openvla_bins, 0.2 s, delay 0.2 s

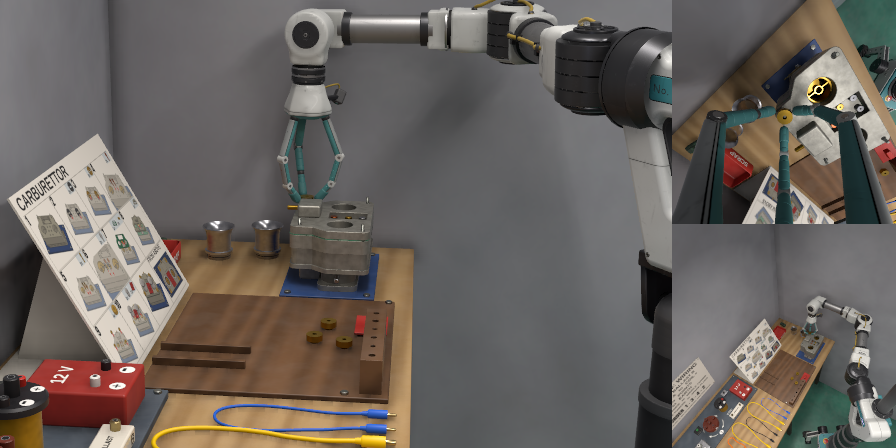R -54 -54 2026, -3 96 28, 28 28 -92, 31, tips 0 -22 199, 19 11 200, -19 11 200. Base. Camera 644, 2 -96 -28

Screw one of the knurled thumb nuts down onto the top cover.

128 128 129 131 40 103 45 128 128 128 128 128 128 128 128 128 128 128 128
